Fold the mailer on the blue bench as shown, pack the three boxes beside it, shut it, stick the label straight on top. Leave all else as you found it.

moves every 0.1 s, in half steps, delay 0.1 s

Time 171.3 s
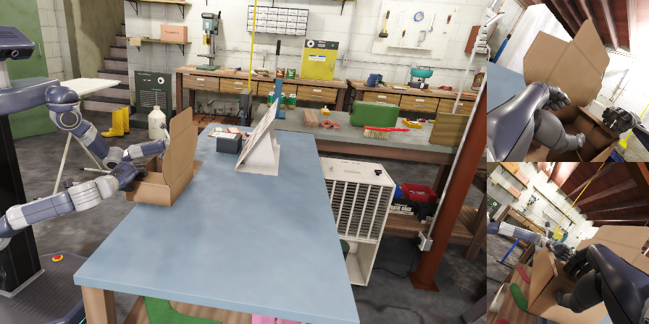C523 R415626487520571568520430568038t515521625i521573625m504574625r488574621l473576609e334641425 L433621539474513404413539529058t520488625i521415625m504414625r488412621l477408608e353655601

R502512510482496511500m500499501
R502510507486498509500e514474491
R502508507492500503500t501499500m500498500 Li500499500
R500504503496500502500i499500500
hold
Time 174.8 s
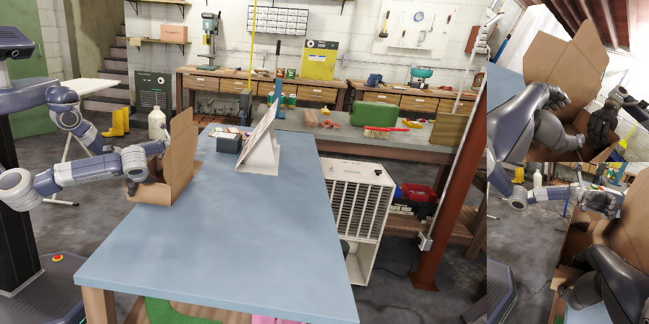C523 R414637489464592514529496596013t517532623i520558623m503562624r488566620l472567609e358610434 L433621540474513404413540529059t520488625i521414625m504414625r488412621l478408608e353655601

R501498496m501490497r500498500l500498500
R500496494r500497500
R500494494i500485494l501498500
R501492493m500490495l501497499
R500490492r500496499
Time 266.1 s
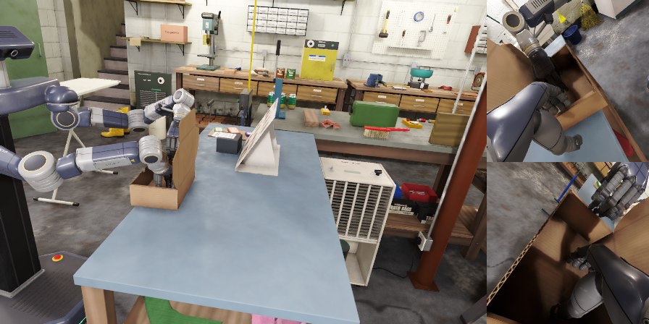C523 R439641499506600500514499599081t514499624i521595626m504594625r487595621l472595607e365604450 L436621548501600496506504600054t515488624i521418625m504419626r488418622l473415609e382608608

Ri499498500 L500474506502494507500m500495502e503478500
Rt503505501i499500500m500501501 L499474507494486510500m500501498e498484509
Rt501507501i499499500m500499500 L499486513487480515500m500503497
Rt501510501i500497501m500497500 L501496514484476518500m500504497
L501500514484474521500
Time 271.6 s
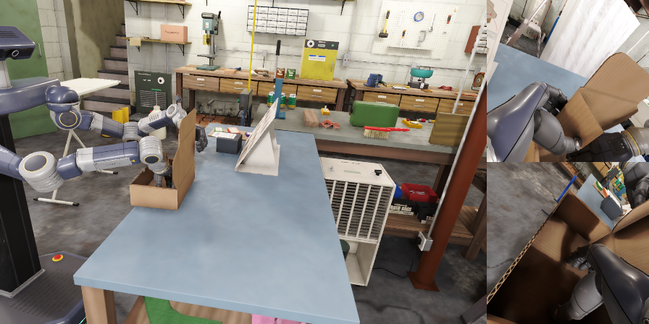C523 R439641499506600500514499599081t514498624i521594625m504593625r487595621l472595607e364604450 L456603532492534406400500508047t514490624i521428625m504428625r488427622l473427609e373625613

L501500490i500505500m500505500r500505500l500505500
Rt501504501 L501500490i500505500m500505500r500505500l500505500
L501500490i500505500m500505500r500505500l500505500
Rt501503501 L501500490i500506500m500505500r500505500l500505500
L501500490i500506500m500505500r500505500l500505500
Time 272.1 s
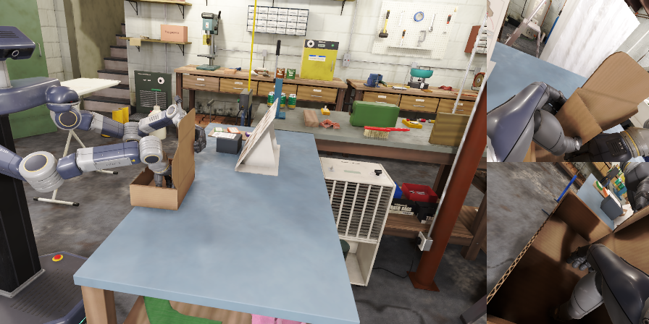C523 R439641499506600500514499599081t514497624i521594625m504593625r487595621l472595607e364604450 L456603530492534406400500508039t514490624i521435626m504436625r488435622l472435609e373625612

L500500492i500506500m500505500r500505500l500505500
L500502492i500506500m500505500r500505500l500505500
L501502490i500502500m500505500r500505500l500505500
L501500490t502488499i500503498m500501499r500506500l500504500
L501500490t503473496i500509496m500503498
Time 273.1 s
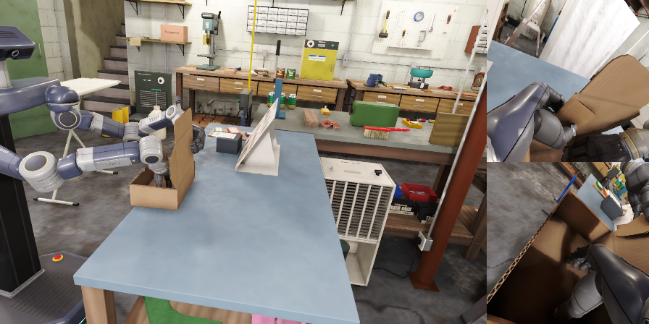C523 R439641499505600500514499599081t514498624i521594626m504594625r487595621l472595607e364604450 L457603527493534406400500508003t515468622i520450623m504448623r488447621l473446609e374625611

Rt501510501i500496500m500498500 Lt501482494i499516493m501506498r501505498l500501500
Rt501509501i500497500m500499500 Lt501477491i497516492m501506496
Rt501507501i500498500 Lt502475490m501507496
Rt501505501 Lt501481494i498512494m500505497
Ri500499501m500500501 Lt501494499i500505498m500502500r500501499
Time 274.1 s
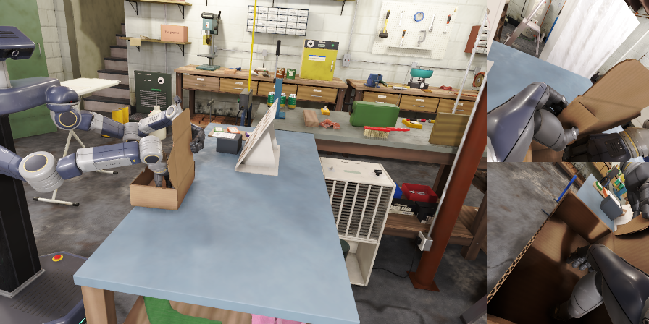C523 R439641499506600500514499599081t514498624i521594626m504594625r487595621l472595607e364604450 L456603528492534406400500508012t515475623i522448625m505446624r488445620l473444609e374625611

Ri500496500m500498500 L500500508t500520500i500470500m500475500r500478501l499478501
L500500508t500523500i498469498m500474500
Rt501509501i500497501 L499502507t500520499i499483499m500485500l501487500
Rt501507501m500499501 L499502507t501512499i499497500m500495500r499492500l501492499
Rt501506500i500498500 L500500506t502506500r499494500
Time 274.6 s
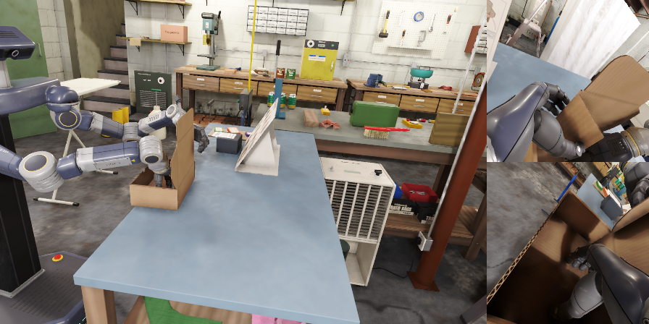C523 R439641499506600500514499599081t514498624i521594625m504594625r487595621l472595607e364604450 L456603531493534406400500508069t515501623i521415624m504417625r488423621l472420610e373626612

Rm500499500 L499502507t501501500
Rt501508501 L498504511t501497501i500501501
Rt501507501 L497506519t500495501l500499500
Rt501506501 L497512527t500493501e487504512
Rt501505501i500499501m500500501 L496516531t499493501
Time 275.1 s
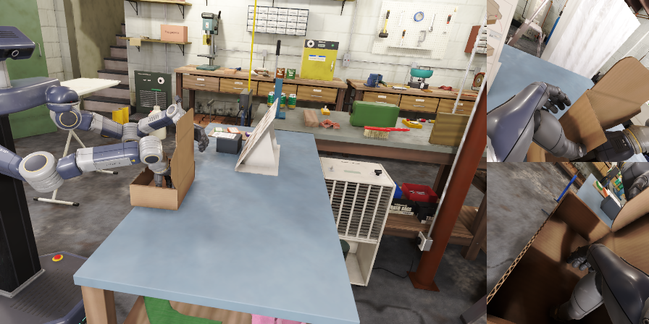C523 R439641499506600500514499599082t514497624i521594625m504594625r487595621l472595607e364604450 L456604535492534406400500508068t516501624i521418626m505418625r487418621l473416609e371627613

Rt501504501 L500518530t499494501
L504518528t499495500
L507516522t500495500
Rt501503501 L507514517t500494500
hold
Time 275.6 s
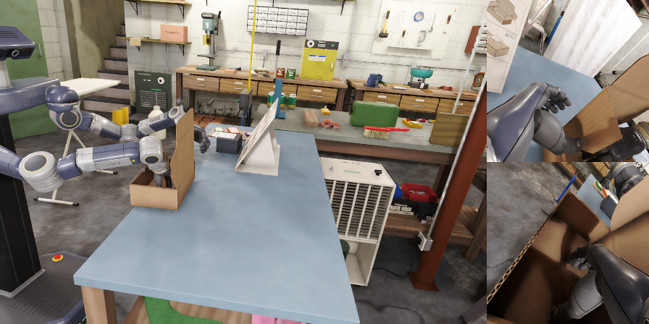C523 R439641499506600500514499599081t514497624i521594626m504594625r487595621l472595607e364604450 L456609543492534406400500508059t515492625i521418626m505418625r487418621l473415609e368629615

Rt501504501 L501502501
Rt501507501i500498500
Rt501510501i500497500m500499500
Rt501511501i500496500
hold
Rt501509501i500497501 L500498497
Rt501507501
Rt501506500i500498500
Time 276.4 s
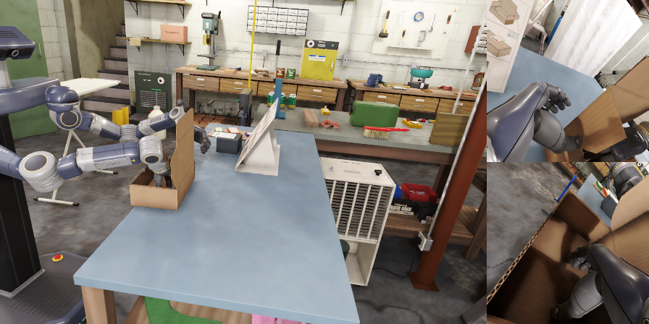C523 R439641499506600500514499599081t514498624i521594625m504594625r487595621l472595607e364604450 L456609544492534406400500508055t515489625i521418626m505418625r487418621l473415609e368629615

Rm500499500 L500500497
Rt501507501
Rt501506501
R498522496t501505501i500499501m500500501
R498514496t501504501
R498502496500500500500
R499488499
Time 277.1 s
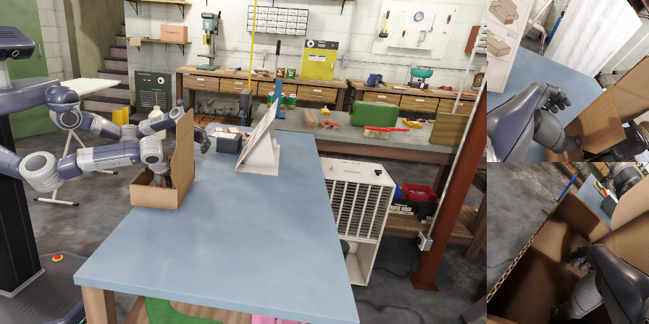C523 R439641499505600500514499599081t515498624i521594626m504594625r487595621l472595607e364604450 L457609544492534406400500508055t515489625i521418626m504418625r487418621l473415609e368629615

R497476500t500504500m500499500
R495472503t500499500i500501500m500501500
R494480500m500501500
hold
hold
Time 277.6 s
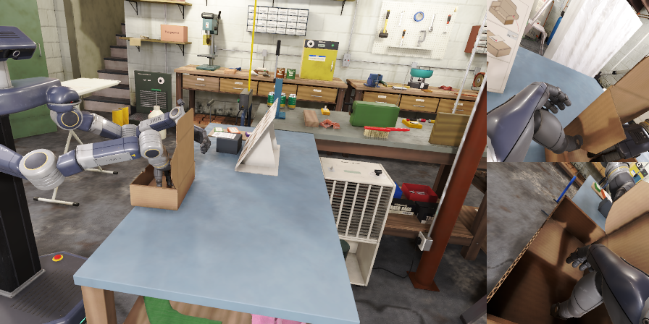C523 R439636499505600500514499599080t515500625i521594626m504594626r487595621l472595607e365602450 L457609544492534406400500508055t515489625i521418626m504418625r487418621l473415609e368629615

hold
hold
hold
R493500499
hold
hold
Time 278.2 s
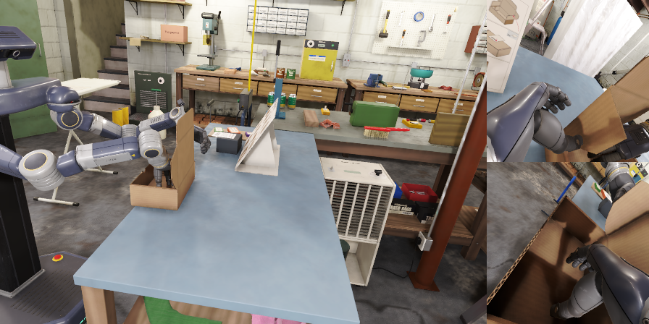C523 R438637499505600500514499599080t515499625i521594626m504594626r487595621l472595607e364602450 L457609544492534406400500508055t515489625i521418626m505418625r487418621l473415609e368629615

hold
R496498499
R494498497 L496498496 B501499502
R488498495503502500500 L493498493 B503498504
R485500492 L491500492500502500500 B506497507
R482500490500504500500 L489500488500504500500 B508496509
R478500491499506501500 L488500487500506500500 B510495511
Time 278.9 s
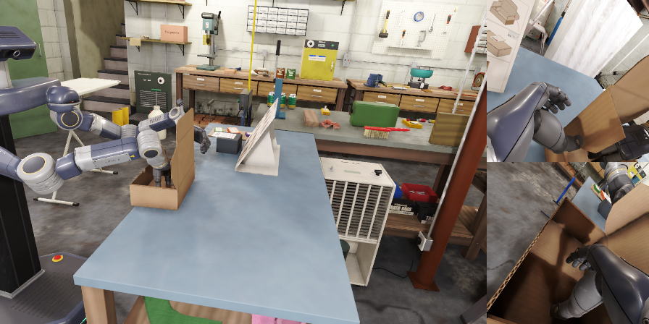C523 R438636499506600501514498599080t515499625i521594626m504594626r487595621l472595607e365604446 L456609544493534406400500508055t515489625i521418626m504418625r487418621l473415609e367630615

R474500487500506500500 L485498484500506500500 B511494513
R472500486500506500500 L482498484500506500500 B512493515
R472500486500506500500 L481498483500506500500 B513493515
R472498489500506500500e487510470 L481498483500506500500 B513493515
R472500489500506500500e487508470 L483500483500506500500 B512493515
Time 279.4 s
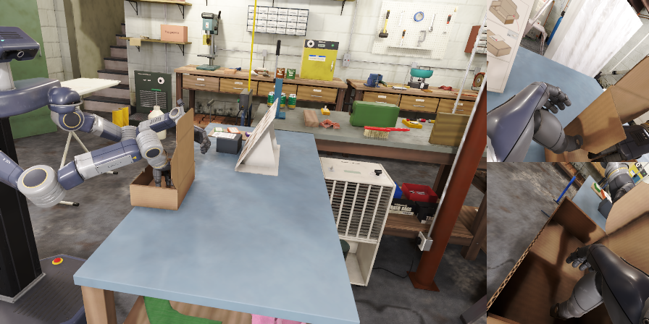C523 R438636499506600500515499599080t515499625i521594626m504594626r487595621l472595607e371608436 L457609543493534406400500508055t515489625i521418626m505418625r487418621l473415609e368631613

R474498490500504500500 L485498484500506500500 B511494514
R477498490500504500500 L484498485501506499500 B510495512
R481498491501504501500 L487498488 B509495510
R485498492 L491498492500502500500 B507496508
R490498494500502500500 L493498493500502500500 B504498506
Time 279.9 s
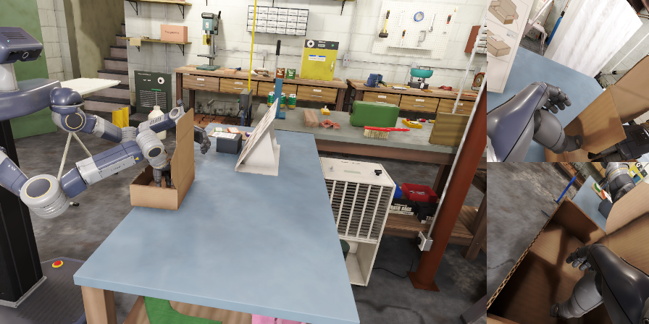C523 R438636499505600500514499599080t515499625i521594626m504594626r487595621l472595607e377611429 L457609543493535406400500508055t515489625i521418626m505418625r487418621l473415609e368632612

R491498498 L493498496500502500500
R494498500 L494498500
hold
hold
hold
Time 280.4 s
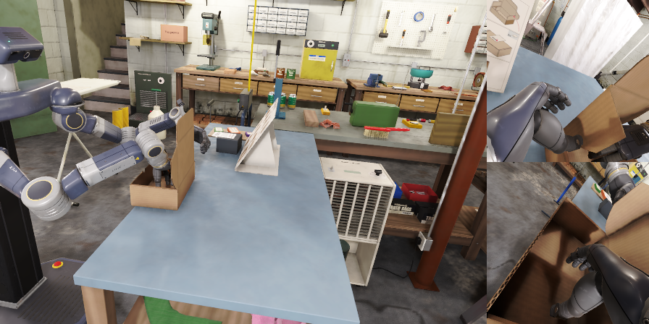C523 R438636499505600500514499599080t515499625i521594626m504594626r487595621l472595607e378611428 L456609544493534406400500508055t515489625i521418626m505418625r487418621l473415609e368632612

hold
hold
R490472496503504503500t500505500i500496500m500495500r500493500l500495502 Lt500506500i500493500m499493501r500493500l500496500
R481446491507510507500t500511500i500490500m500489500r500487500l500489502 L496496499t500512500i500488500m499488501r500488500l500492499
R472426483513516509500m500488500 L486490506505506494500r500489500
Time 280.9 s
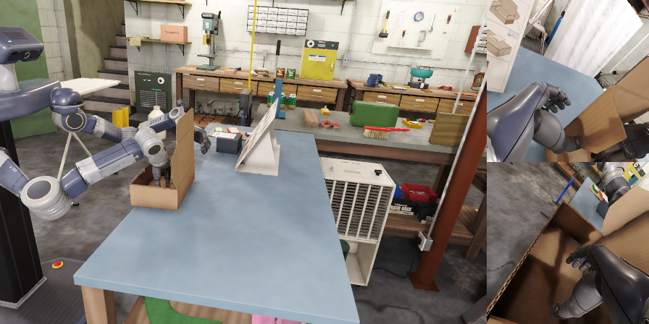C523 R437632499504600502516497599076t515502625i521592626m504592626r487591621l472593608e379611427 L457609544493534406400500508061t515491625i521414626m504414625r487414621l472413609e368632612

R467418474518520513500t500508500i500492500m500495500r500494500l500495500 L475482513511512488500l500495498
R470428462519522517500t500503500i500497500m500497500l500499500e482490463 L466472518515516484500l500496498
R473448455519524517500t500498500i500502500e476500457 L459466522517520481500
R480468447521524516500t500506499i499498499m500496499e471516458 L460464521520522478500
R485484441522524517500t500501500i500498500m500499500e467526459 L466464518520522478500
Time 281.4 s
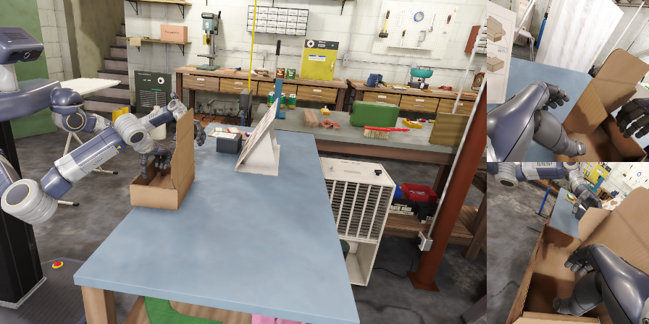C523 R429615490492598519537485591059t515510625i521584626m504583626r487583621l472584609e374609418 L448604549486547413403512522079t515501625i521406626m504406626r487406621l473408608e367628615

R491498438521524519500t500507499i500496499m500498499 L467462513519522479500
R495510437519524517500t500499500i500499500m500501500 L468462509519524479500
R500518433521524516500 L473462503520522478500
R506524433522524517500i500501500 L476464497520522478500
R513530431521524519500t500498500 L475466491519522479500
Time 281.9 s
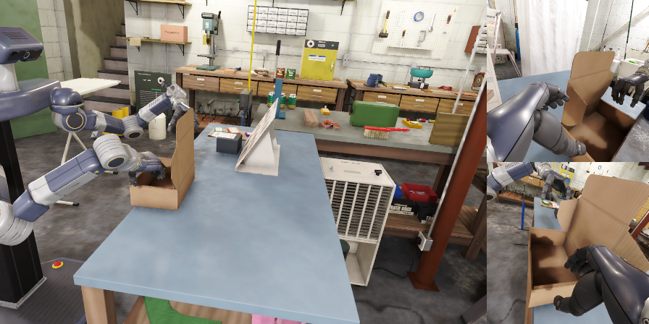C523 R428616474484589542561475575053t515513624i521581625m504581625r487583621l472584609e363618408 L440594552481566428415525545079t515501625i521406626m504406626r487405621l473408608e370619617

R517532432519524517500e468530485 L478468486520522480500
R523536435519524517500e472526489 L479472479521522479500
R529536437519526517500e479524497 L478476470520522478500
R535534440521526516500e487520502 L477484463519522479500
R539534447521524516500e497512506 L474494458519522479500
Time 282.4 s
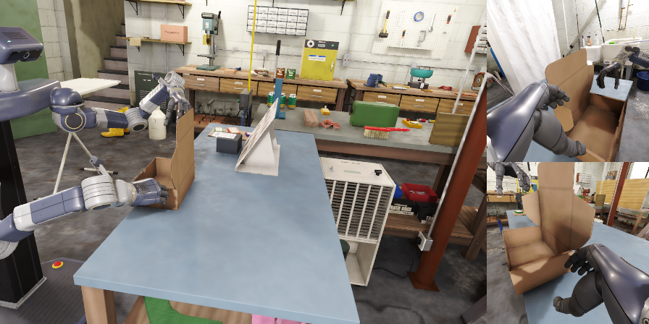C523 R435625456483576563581474553055t515512624i521581625m504582625r487583621l472584609e355627405 L435588547483582446433530567079t515501625i521406626m504406626r487405621l473408608e376609616

R546528458519524517500 L472506453519522479500
R549520469519524517500 L470518449519522479500e512494489
R551510482519526514500 L472532448519522479500e513498488
R552500493519526514500 L473544449520522478500e512508487
R551488508519524517500 L475554453520522478500e510516485
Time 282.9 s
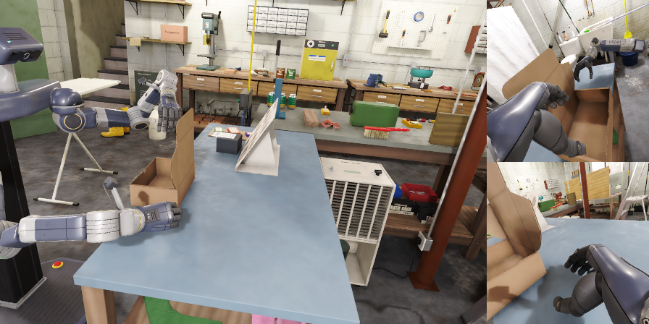C523 R449630448489559580594480527055t515512624i521581625m504582625r487583621l472584609e356629407 L428593534491593466455527585079t515501625i521406626m504406626r487405621l473408608e380605613

R551478524519524517500 L481562459517522478500e509522484
R545468543521526516500 L489570464519522479500e509524484
R540460554521526516500 L497576468519522479500e509524484
R533454562519524514500 L504580471519522479500e509528481
R525450565518522513500 L513582477520522478500e508526483
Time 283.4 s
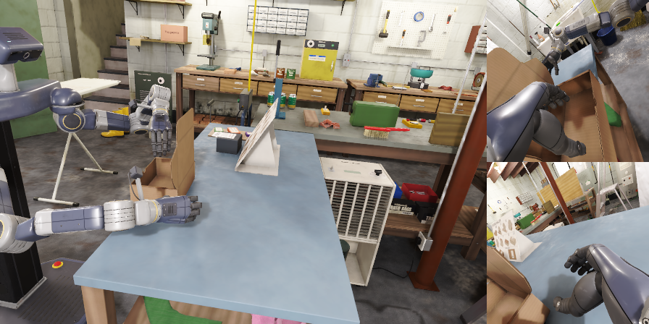C523 R463622458501541591600494502055t515512624i521582625m504582625r487583621l472584609e361628411 L425613524506598484480517596079t515501625i521406626m504406626r487405621l473408608e382611609

R513464546512514511500 L523584483520522478500e506522484
R504482522506506505500 L530582487519522479500e506520484
L531576490513516482500
R499498501500502500500 L524566494508510488500
L513550498505506494500
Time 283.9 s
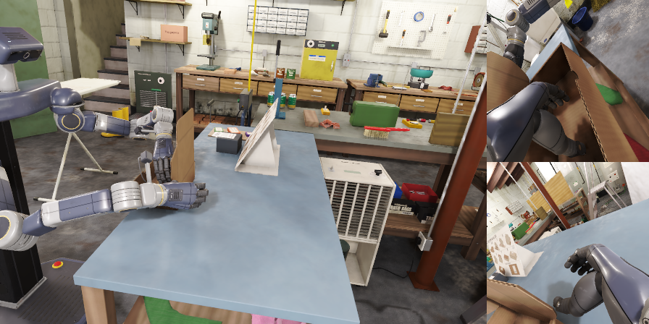C523 R466615466507534594600500492055t515512624i521582625m504582625r487583621l472584609e363627413 L434636521523597497500503600079t515501625i521406626m504406626r487405621l473408608e384618604

R494500500 L506536500
R483500501 L501526501
R475500501 L501528501t500497500i500501500
R466500505 L503530503t501492501i501503501m500502500
R461500508 Lt501488501i501505501m500503500
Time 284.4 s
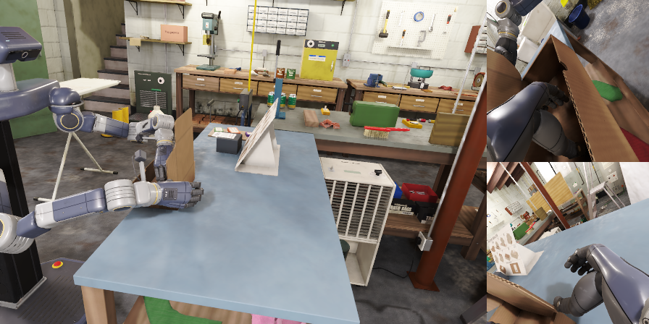C523 R462615467508535593600500492054t515513624i521582625m504582625r487583621l472584609e361629412 L435640520526597497502502600080t514502624i520407625m504406626r487405621l473408608e383621603

R461494514 Lt501489501i501504500
R466488520 Lt501491501i501503500m500501500
R470480527t502494501e489498488 Lt502493501m500499500
R477472535t502492501e497490489 Lt502494501i501502501
R485466538t503491501e507484495 Lt501495501i501501501m500498500
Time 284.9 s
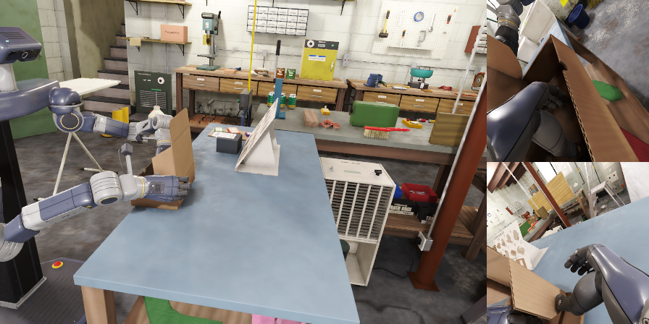C523 R452612471508535593600500491051t513516624i521582625m504582625r487583621l472584609e355632408 L435640520525597498501502600079t514502624i520407625m504408626r487405621l473408608e383622603

R494466543e514480499
R501470544t504494500 Lt501496500i501500500
R507476541
R510484533t503499500
R510490525t503501500
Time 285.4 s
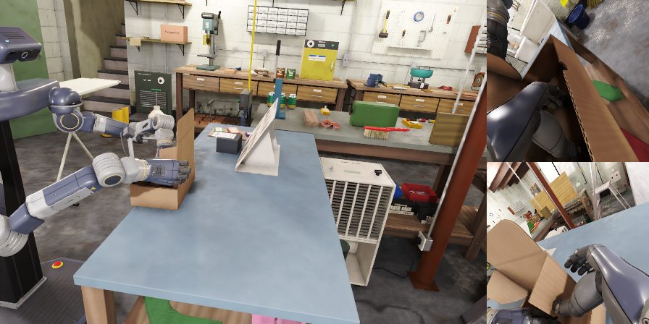C523 R451604481507535593600500492060t515507624i521582625m504582625r487583621l472584609e359628408 L435640520525597497502502600080t514502624i520407625m504407626r487405621l473407608e383622603

R506494514t503502500
Rt503503500 Lt501497501
Rt503503500 Li501500501
Rt503503500
Rt501500500i500496500m500496500r500496500l500496500
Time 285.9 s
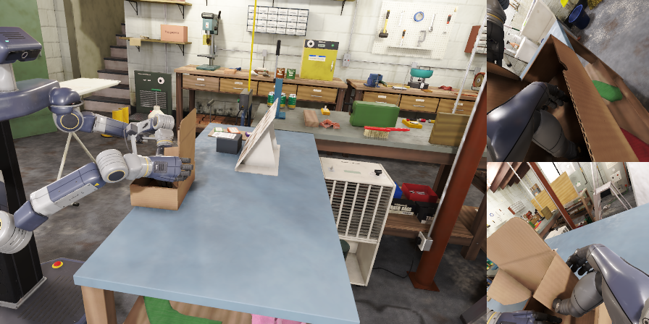C523 R452603484507535594600500492057t515510624i521582625m504582625r487583621l472584609e361626410 L435640520525597497502502600080t514502624i520407625m504407626r487405621l473407608e383622603

R503502503i500495500m500495500r500495500l500495500
R504502504t500499500i500495500m500495500r500495500
R505502507i500495500m500495500r500495500l500495500
R503500508i500495500m500495500r500495500l500495500
R503502508i500495500m500495500r500495500l500495500
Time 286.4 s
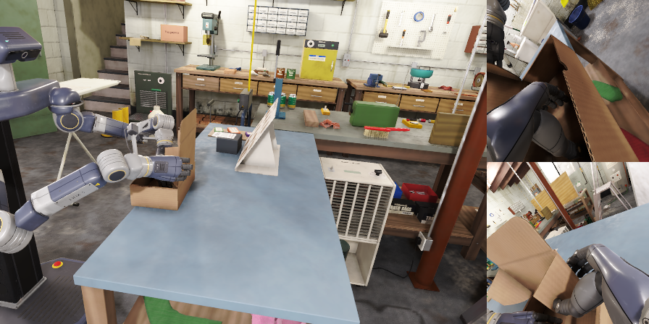C523 R453603484508534594600500492051t514509624i521575625m504575625r487576621l472578609e361626410 L435640520525597497502503600080t514502624i520407626m504407626r487405621l473407608e383622603

R505502507t501500500i500495500m500495500r500495500l500495500
R505502507i500496500m500495500r500495500l500495500
R505500510i500496500m500495500r500496500l500495500
R505502510i500496500m500495500r500496500l500495500
R503502508i500496500m500495500r500496500l500495500
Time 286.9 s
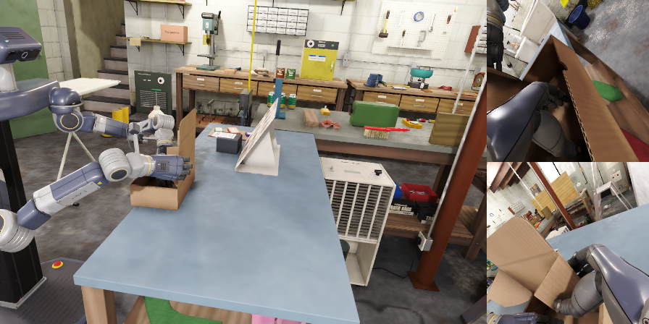C523 R453603486508535594600500492043t514510624i521568625m504567625r487569621l472570609e362626411 L435640520525597497502503600080t514502624i520407626m504407626r487405621l473407608e383622603

R503502508i500496500m500495500r500496500l500495500
R503500508i500496500m500495500r500496500l500495500
R505500507i500495500m500495500r500496500l500495500
R505502507i500495500m500495500r500496500l500495500
R505502510i500495500m500495500r500496500l500495500
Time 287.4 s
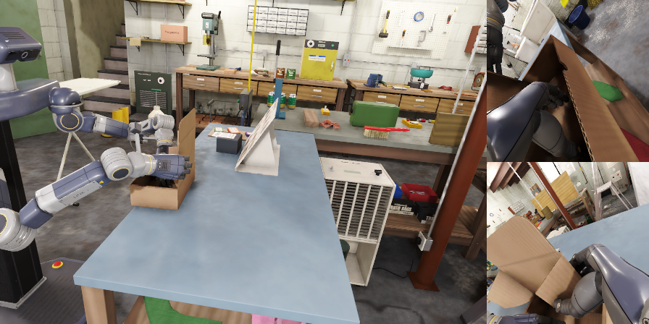C523 R454603487508535594600500492036t514509624i521562625m504560625r487563621l472562609e363626411 L435640520525597497502503600080t514502624i520407626m504407626r487405621l473407608e383622603

R505502510i500495500m500501500r500496500l500495500
R503500508i500495500r500495500l500495500
Ri500495500r500495500l500495500
R502502504t502513500i500497499m500497500r500494500l500497500
R502502504t503528496i499492496m500493497
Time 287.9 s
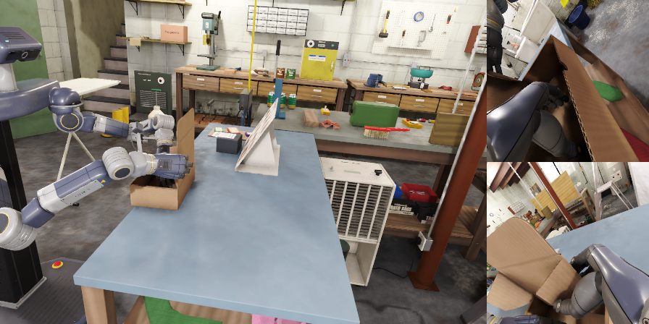C523 R454603488508535594600500492034t514509624i521555626m504560625r487556621l472555610e363626412 L435640520525597497502503600080t514502624i520407626m504407626r487405621l473407608e383622603

Rt504540491i499486493m500490496r501496498
Rt503535490i499484492m500491496r501493497l501498499
Rt501522493i499484494m500491498r501493497l501498499
Rt500514496m500493500r501494498
Rt501518494i497483494m501493499r501494497
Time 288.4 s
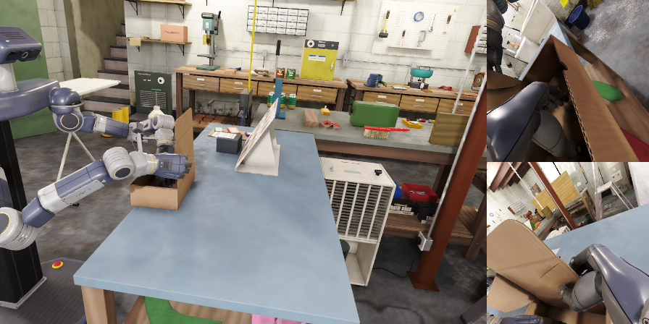C523 R454603489508535594600500492004t516531622i521549624m504551623r487552621l473553609e364626412 L435640520525597497502503600080t514502624i520407626m504407626r487405621l473407608e383622603

Rt502523491i499482492m501493497r501494497
Rt502525491m501493496
Rt500512496i499492496m500497498r500497499
R501502499t500500499i500501500m500501500r500501500
R500502497t500499500i500503500m499502501r500502500l500502500
R498500493t500498500i499504500m500503500r500504500l500504500
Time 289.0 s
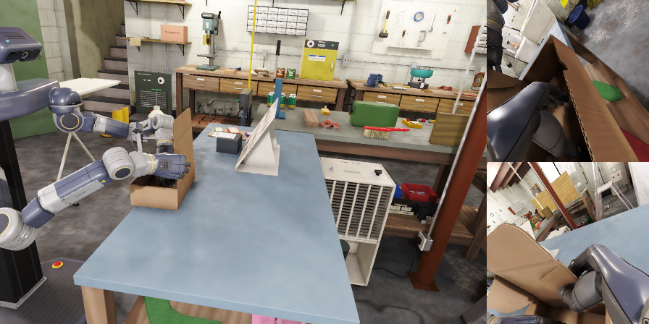C523 R454603489508534594600500492006t515528623i521549625m504550624r487551621l473552609e363626412 L435640520525597497502503600080t514502624i520407626m504407626r487405621l473407608e383622603

R498500490t500497500i500505500m500504500r500504500l500505500
R501502490t500493500i500513501m500512500r499514500l499511500
R502502489t500484501i500525500m500524500r500520501l498519501
R499502489t500477500i500531498m501528499r501521501l499519502
R500502492t500478499i500520499m500517500r501513501l499517501
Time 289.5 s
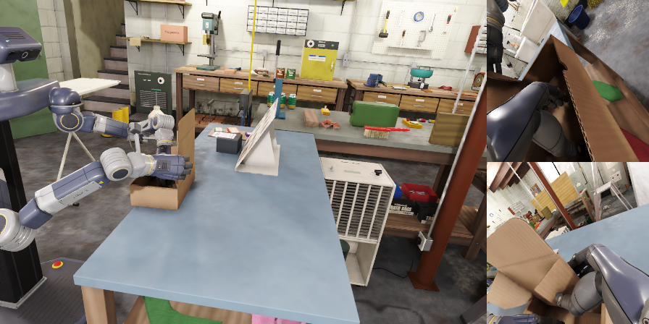C523 R454603486508535593600500492039t515515624i521569625m504569625r487569621l472569609e363626411 L435640520525597497502503600080t514502624i520407626m504407626r487405621l473407608e383622603

R500502494t500485498i500507500m500508500r500510500l501512499e495496493
R500502494m500501501
R498500493t500498500
R498502490t501501500
R498506485t502503501
